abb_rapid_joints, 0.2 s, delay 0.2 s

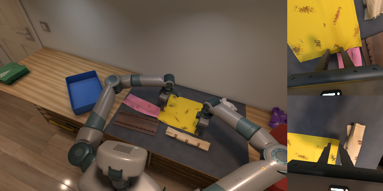R joints 120 38 -115 104 -69 79 -36, 588 -206 943, 0 0 -100, -100 -10 0, 33. L joints 100 20 -89 85 99 -95 -27, 652 61 933, 0 -1 -100, -100 4 0, 40. Torso joints 571. Base. Camera -41 -122 1820, 60 30 -74, 49 -87 3
T_ROB_R: MoveAbsJ [120.1,37.7,-114.9,104.3,-68.6,79.1,-36.1], vmax, fine, tool0;
T_ROB_R: g_MoveTo 33.3;
T_ROB_L: MoveAbsJ [100.2,19.8,-89.2,84.9,99.0,-94.6,-26.7], vmax, fine, tool0;
T_ROB_L: g_MoveTo 40.0;
Set_torso [570.8];
Set_base [0.0,0.0,0.0];

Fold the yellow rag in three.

T_ROB_L: MoveAbsJ [102.9,22.8,-87.3,88.0,101.5,-97.6,-26.4], vmax, fine, tool0;
T_ROB_L: g_MoveTo 37.0;
Set_base [0.0,0.1,0.0];
